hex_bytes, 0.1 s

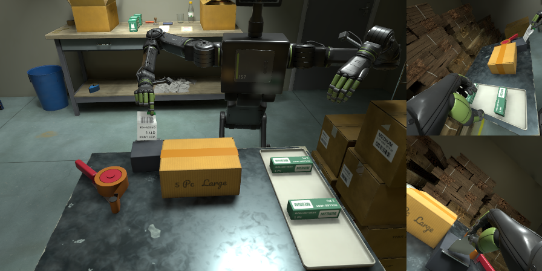R -212 506 988, 10 72 -69, 11 -69 -71, 0, tips 15 41 123, 22 48 124, 6 45 63, -10 41 56, -22 41 51. L 442 381 870, -21 98 1, 70 14 70, 44, tips 15 -17 124, 21 -76 125, 4 -76 125, -13 -77 121, -28 -79 109. Base. Camera 680, 0 53 85, 100 0 0

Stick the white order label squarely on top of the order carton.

8508D88117F98D576EFFF81280A8008107F08078008008007F58207EE800800800800800800800800800894800800800800800800800800800800800800800800800800800800
